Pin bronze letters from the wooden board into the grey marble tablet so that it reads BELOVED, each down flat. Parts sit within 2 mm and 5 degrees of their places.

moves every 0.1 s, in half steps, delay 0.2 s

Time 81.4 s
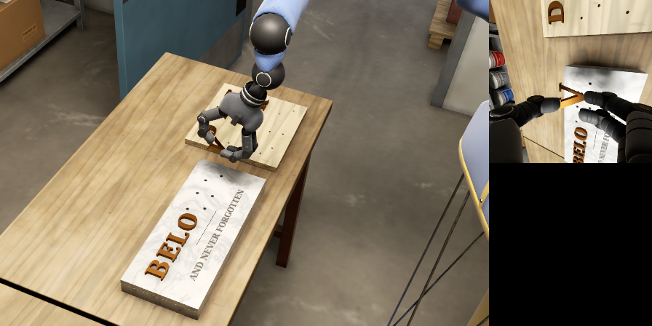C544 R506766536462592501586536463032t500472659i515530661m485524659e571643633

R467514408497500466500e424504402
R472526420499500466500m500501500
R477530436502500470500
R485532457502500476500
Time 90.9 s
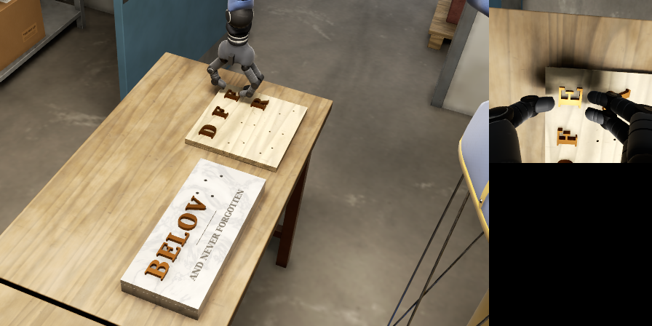C544 R516791633500600500594500465051t500463661i515536662m485536662e610653660

R502514500
R502508498
R502502498
hold
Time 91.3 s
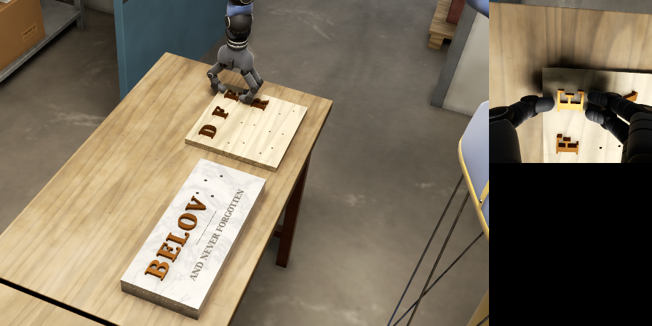C544 R516795633501600500593499465051t500463661i515536662m485536662e608655659

Rt500504498i500495498m500496498
Rt500505498m500495498
Ri500495498
Ri500495499m500497499
Rt500502500i500495500m500494500
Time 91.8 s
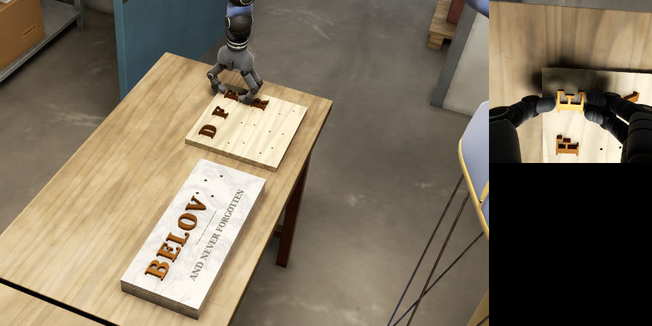C544 R516795633500600500593500465045t500466659i515533661m485533661e608655659

Rt500507500i500495500
Rt500505500i500495500m500495500
Rt500501499i500499500m500499499
Rt500502498i500498499m500497498
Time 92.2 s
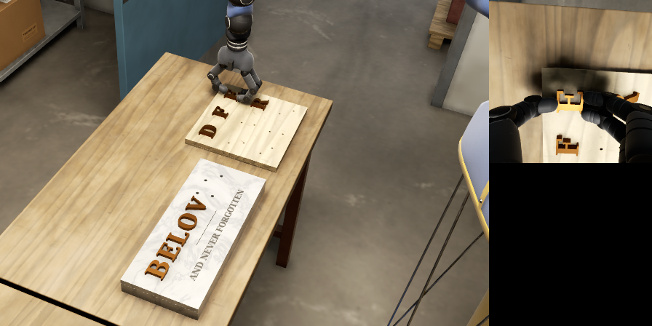C544 R516795633500600500593500465037t500469659i515528660m485528661e608655659

hold
Rt500504498i500497499m500497499
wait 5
R502496498
hold
hold
hold
R502496498
R502494498t500506498i500496499m500496499
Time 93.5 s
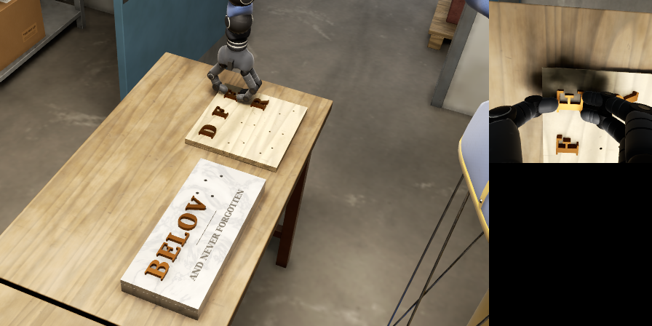C544 R516795633500600500594499465036t500469659i515527660m485527660e608655659

R502492498
R502488498
R502484498t500507497i500494498m500494498
R502480498
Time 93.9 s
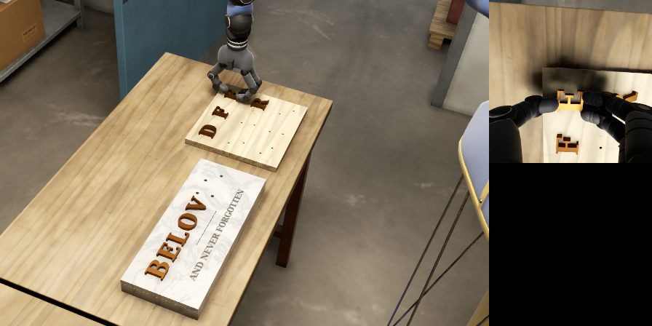C544 R516794633500600500594500465036t500470659i515528660m485528660e609655660

R502478498
R502474498t500508496i500493497m500493497
R502474498
R502478498
